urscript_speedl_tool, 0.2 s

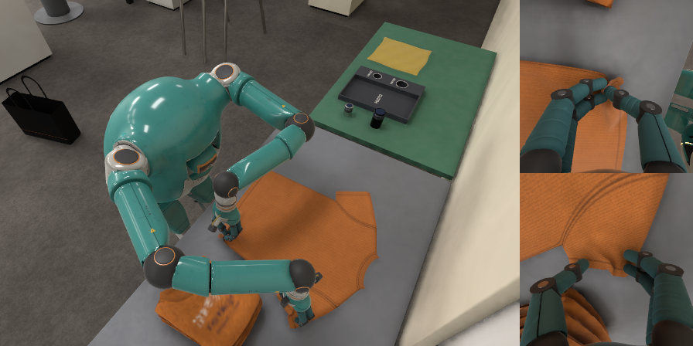R 91 975 298, 0 100 1, 61 0 -79, 49, tips 0 -34 145, 12 32 146, -12 33 146. L -107 959 523, -6 99 -8, -85 -1 53, 0, tips 0 5 142, 12 -7 145, -12 -5 144. Base. Camera 1000, 0 78 63, 100 0 0

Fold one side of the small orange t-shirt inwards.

speedl(in_tool([0.003, 0.003, 0.005, 0.00, 0.00, 0.00]), a=5) # right
rq_move(154) # right
set_thumb([0.000, 0.000, 0.000]) # right
set_index([0.000, 0.000, 0.000]) # right
set_middle([0.000, 0.000, 0.000]) # right
speedl(in_tool([0.000, 0.000, 0.000, 0.00, 0.00, 0.00]), a=5) # left
rq_move(255) # left
set_thumb([0.000, 0.000, 0.000]) # left
set_index([0.000, 0.000, 0.000]) # left
set_middle([0.000, 0.000, 0.000]) # left
set_base([0.000, 0.000, 0.00])
